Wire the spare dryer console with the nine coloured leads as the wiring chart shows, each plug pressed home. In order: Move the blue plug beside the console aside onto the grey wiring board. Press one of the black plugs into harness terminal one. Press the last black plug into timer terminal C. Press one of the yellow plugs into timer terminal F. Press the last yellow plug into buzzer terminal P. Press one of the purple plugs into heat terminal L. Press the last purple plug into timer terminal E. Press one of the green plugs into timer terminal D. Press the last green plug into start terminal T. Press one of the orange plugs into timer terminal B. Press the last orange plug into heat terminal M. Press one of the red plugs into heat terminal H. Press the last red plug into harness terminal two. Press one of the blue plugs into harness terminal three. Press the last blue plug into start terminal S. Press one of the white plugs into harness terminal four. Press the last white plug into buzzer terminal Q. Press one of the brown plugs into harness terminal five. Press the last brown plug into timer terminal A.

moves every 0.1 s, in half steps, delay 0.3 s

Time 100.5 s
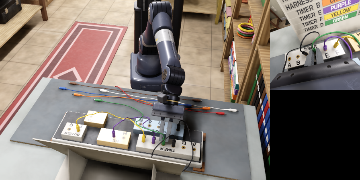C540 R529705424486571431402500520010e527641546

hold
hold
hold
hold
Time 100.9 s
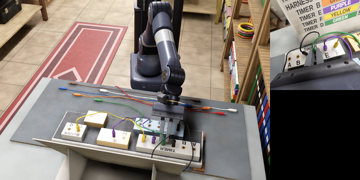C540 R529705424486571431402500520010e527641546

hold
hold
R500494503497498500510
R500494503497498500509
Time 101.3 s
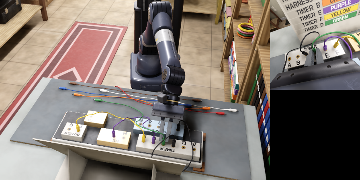C540 R529705424486571431402500520010e527641546

R498500503500500500500
hold
R498498503
R502482517
